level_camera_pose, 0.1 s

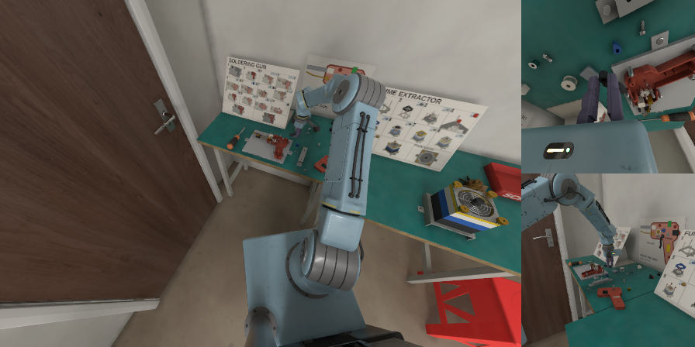R 193 617 687, 0 100 0, -56 0 -83, 13. Head -9 55. Camera 687, 0 82 57, 100 0 0
R548654422500600500444500417013 E500500

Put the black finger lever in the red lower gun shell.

R540653420500600500470500405011
